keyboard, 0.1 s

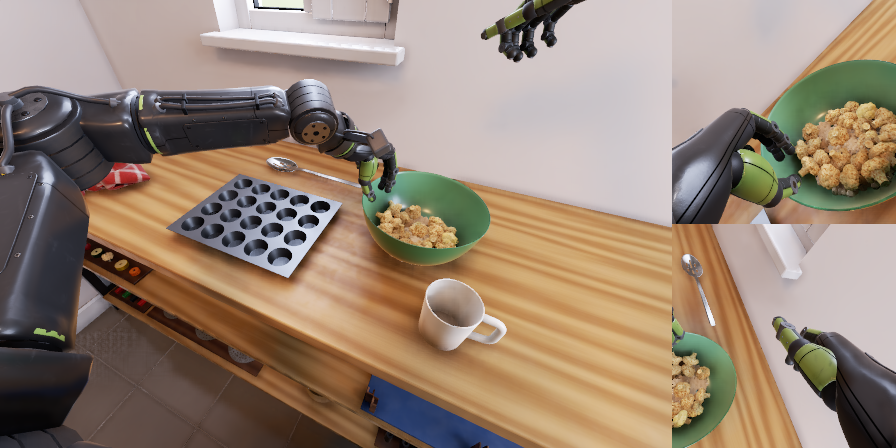R 287 102 460, 1 100 -1, -25 1 97, 0, tips 64 96 80, 23 81 105, 5 84 111, -13 78 105, -32 69 91. L 83 313 445, 17 98 4, -71 15 -69, 23, tips 15 -28 125, 24 -66 126, 6 -66 125, -10 -40 67, -22 -39 60. Base. Head 15 42. Camera 437, 0 67 74, 100 0 0

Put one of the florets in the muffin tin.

L> d17 f9 s3 e1 l1 x1
